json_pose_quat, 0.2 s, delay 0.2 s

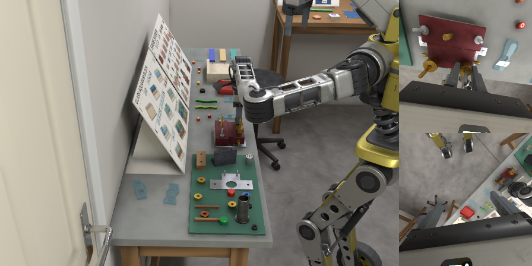R 339 36 363, 0 0 -100, 0 100 0, 110. L 417 254 64, 0 0 -100, 56 -83 0, 26. Camera -366 1484 889, 53 -67 -52, -78 -62 1
{"right": {"position": [0.339, 0.036, 0.363], "rotation": [0.000, 0.000, 1.000, 0.001], "gripper": 0.110}, "left": {"position": [0.417, 0.254, 0.064], "rotation": [0.001, 0.956, 0.293, 0.001], "gripper": 0.026}}

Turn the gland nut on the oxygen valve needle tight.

{"left": {"rotation": [0.001, 0.991, -0.132, 0.000], "gripper": 0.000}}
